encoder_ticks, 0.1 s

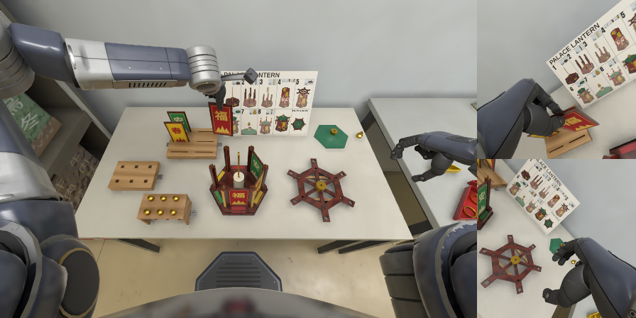R joints 94 48 -44 110 72 -104 -23, 347 -432 333, 0 1 -100, 97 26 1, 52, tips 15 13 124, 24 80 125, 7 80 125, -10 41 66, -21 39 59. L joints 21 109 -110 89 69 -58 81, 582 58 326, 5 0 -100, -100 -2 -5, 0, tips 15 -38 125, 17 -52 126, 6 -44 65, -10 -41 58, -22 -41 52. Torso joints 681. Base. Head 0 57. Camera 103 -2 748, 54 0 -84, 0 -100 0
3120,2599,1545,3303,2862,862,1781,52,15,13,124,24,80,125,7,80,125,-10,41,66,-21,39,59,2289,3294,801,3061,2833,1384,2964,0,15,-38,125,17,-52,126,6,-44,65,-10,-41,58,-22,-41,52,681,0,0,2048,2048,2700

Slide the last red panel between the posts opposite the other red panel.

3121,2598,1544,3303,2861,863,1780,52,15,13,124,24,80,125,7,80,125,-10,41,66,-22,39,59,2276,3291,900,3124,2814,1255,3006,0,17,-48,122,18,-43,123,6,-45,65,-10,-42,57,-21,-41,53,681,0,0,2048,2050,2699
